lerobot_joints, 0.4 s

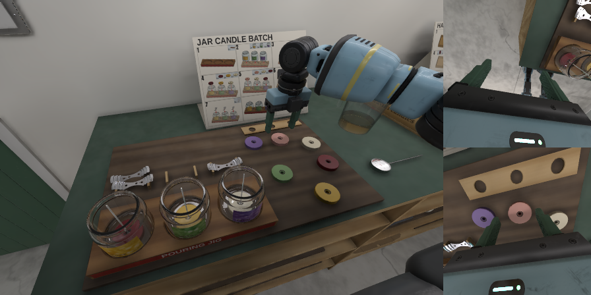R joints 124 43 -89 74 92 -94 31, 613 -328 64, 0 0 -100, 0 -100 0, 71. L joints 139 63 -80 119 -69 109 -120, 405 302 191, 0 1 -100, -1 -100 -1, 98. Torso joints 360. Base. Head -16 42. Camera 211 -23 407, 71 -20 -68, -28 -96 0
{"right_j1.pos": 124.5, "right_j2.pos": 43.2, "right_j3.pos": -89.3, "right_j4.pos": 73.7, "right_j5.pos": 91.9, "right_j6.pos": -94.3, "right_j7.pos": 30.8, "right_grip.pos": 65, "left_j1.pos": 138.6, "left_j2.pos": 63.4, "left_j3.pos": -79.6, "left_j4.pos": 119.2, "left_j5.pos": -69.0, "left_j6.pos": 109.2, "left_j7.pos": -120.3, "left_grip.pos": 89, "t1.pos": 359.7, "forward.pos": 0.0, "left.pos": 0.0, "turn_left.pos": 0.0, "pan.pos": -16.0, "tilt.pos": 42.5}

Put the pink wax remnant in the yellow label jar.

{"right_j1.pos": 123.9, "right_j2.pos": 44.0, "right_j3.pos": -89.3, "right_j4.pos": 75.0, "right_j5.pos": 91.6, "right_j6.pos": -93.6, "right_j7.pos": 31.1, "right_grip.pos": 65, "left_j1.pos": 138.6, "left_j2.pos": 63.4, "left_j3.pos": -79.5, "left_j4.pos": 119.2, "left_j5.pos": -69.0, "left_j6.pos": 109.2, "left_j7.pos": -120.3, "left_grip.pos": 89, "t1.pos": 359.8, "forward.pos": 0.0, "left.pos": -0.2, "turn_left.pos": 0.0, "pan.pos": -15.8, "tilt.pos": 42.4}
